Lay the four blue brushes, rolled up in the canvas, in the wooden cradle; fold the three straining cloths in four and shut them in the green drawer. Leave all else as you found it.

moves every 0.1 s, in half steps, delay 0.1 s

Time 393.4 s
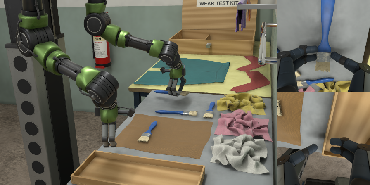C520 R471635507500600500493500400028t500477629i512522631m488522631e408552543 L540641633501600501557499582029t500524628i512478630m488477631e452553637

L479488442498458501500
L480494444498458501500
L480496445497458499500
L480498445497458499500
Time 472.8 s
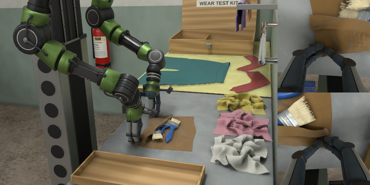C520 R490646533500600500467500405003t500489646i512509647m488509647e412546529 L509646589500600500467500406003t500511645i512491646m488491647e454546647

R477502506 L481504507
hold
Rm500502501 Lt500502500
hold
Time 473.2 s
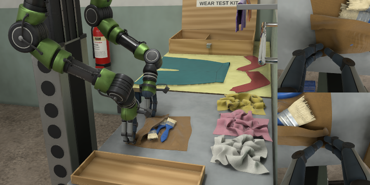C520 R487646534500600500467500406003t500489646i512509647m488510646e409544529 L506646590500600500467500406002t500510646i512490647m488490647e453545650

hold
Ri500502500
Rt500498500i500505500m500504500 L498502501t500504500i500497500m500496500
R500486500501498502500t500489500i500514500m500513500 L501486502500502500500t500514500i500487500m500486500
R500468500503494501500t500481500i500524500m500524500 L503464501499506498500t500524500i500477500m500476500
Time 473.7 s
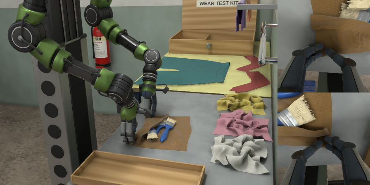C520 R486646535500600500467500406006t500488645i512511646m488511646e408544529 L506646590500600500467500406005t500512645i512490646m488489646e453545650

R504458501503484501500t500482500i500519500m500519500 L508454499499518498500m500478500
R508462499502474499500t500491500i500508500m500508500 L510460499499530498500t500507500i500491500m500491500
R510474499500464500500i500499500m500499500 L514476497500542500500t500499500i500499500m500501500
R510484499500460500500 L514486497501546502500i500502500
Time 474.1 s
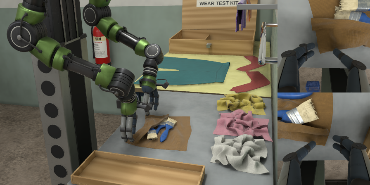C520 R487641535500600501476501403043t500470646i512531647m488530647e408544529 L507640590501600500458500409046t500532645i512470647m488468647e451544650

R508490499500456500500 L516492497501550502500t500498500
R508494499500456500500 L518494496500550500500
R506496500500454500500 L518496496500550500500
R506496500500454500500 L517496494500550500500
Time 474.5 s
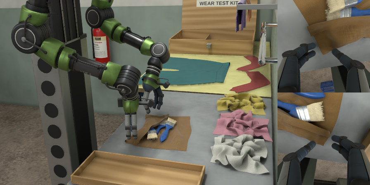C520 R488639534500600500499500400040t500471646i512528647m488528647e411545529 L509639590500600500435500424041t500530645i512472646m488472647e454546646

R506496500500454500500 L515498495501550502500
R508496499500456500500 L517498494500552500500
R508498499501456502500 L518498496500552500500
R508498499501456502500 L518498496500552500500
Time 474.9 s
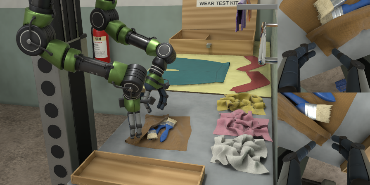C520 R489638534500600500524500403040t500471646i512528647m488528647e415547527 L512638589500600499416500445040t500529645i512472646m488472647e460549643

R508498499500454500500 L517496494500550500500
R506498500500454500500 L515496495503550501500
R506498500500454500500 L515498495502550499500
R506498500500456500500 L513498495502550499500
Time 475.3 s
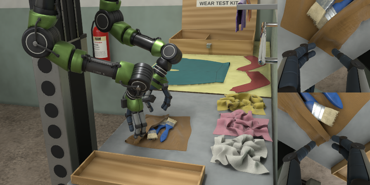C520 R491638534500600500547500412040t500471646i512528647m488528647e419549525 L514638588500600500405500470040t500529645i512472646m488472647e465550640

R507498502500456500500 L515498495500550500500
R506500500500456500500 L516500497501550502500
R509500501500454500500 L518502496500550500500
R515502499500454500500 L520504495500550500500
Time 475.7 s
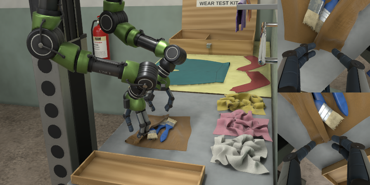C520 R492638534500600500567500426040t500471646i512528647m488528647e423550524 L517638587500600500400500498040t500529645i512472646m488472647e470552637

R515504499500458500500 L517504494500548500500
R515504499500462500500 L515504495500544500500
R510504499500468500500 L511504496502536499500
R506504500501476502500 L509502497502528499500
